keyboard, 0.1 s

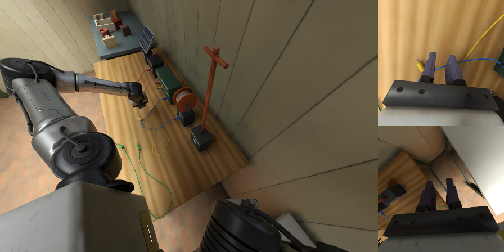R 135 342 -35, 48 88 1, 2 0 -100, 23. L -302 596 544, -19 92 35, 88 0 48, 23. Base. Head 63 57. Camera 679, 0 84 54, 100 0 0

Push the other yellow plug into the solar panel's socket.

L> a3 f3 s9 q4
